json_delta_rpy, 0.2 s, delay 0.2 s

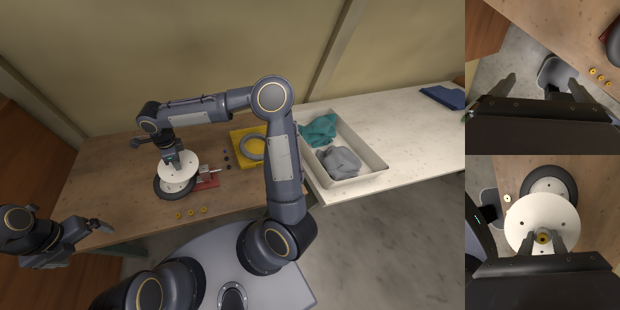R 431 44 1004, -1 0 -100, 100 -3 -1, 35. L 252 338 991, 0 0 -100, 36 -93 0, 110. Base. Camera 40 -27 1508, 55 -23 -80, -38 -92 0

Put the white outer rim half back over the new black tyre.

{"right": {"position": {"x": 4.6, "y": 10.2, "z": -19.1}, "grip": 0.00}, "left": {"position": {"x": -0.1, "y": 0.3, "z": -0.1}}}
